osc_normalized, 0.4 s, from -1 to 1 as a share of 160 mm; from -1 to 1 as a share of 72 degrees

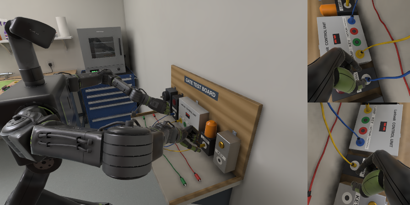R 600 -197 96, 67 -37 -64, 48 87 1, 10, tips 15 29 124, 15 65 126, 6 44 74, -10 40 66, -21 39 60. L 596 141 96, 70 34 -63, -44 90 0, 10, tips 15 -29 125, 15 -65 126, 6 -43 74, -10 -40 66, -21 -39 59. Base. Camera 250 -684 585, 28 86 -42, 94 -33 -4

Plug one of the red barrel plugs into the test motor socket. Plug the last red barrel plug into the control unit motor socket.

[-0.081, -0.123, -0.026, -0.003, 0.000, -0.218, 0.79, 0.000, 0.000, 0.000, 0.000, 0.000, 0.000, 0.000, 0.000, 0.000, 0.000, 0.000, 0.000, 0.000, 0.000, 0.000, -0.081, 0.261, -0.025, -0.001, -0.005, 0.223, 0.78, 0.001, 0.007, 0.000, 0.000, 0.000, 0.000, 0.000, 0.000, 0.000, 0.000, 0.000, 0.000, 0.000, 0.000, 0.000, 0.000, 0.000, 0.000]
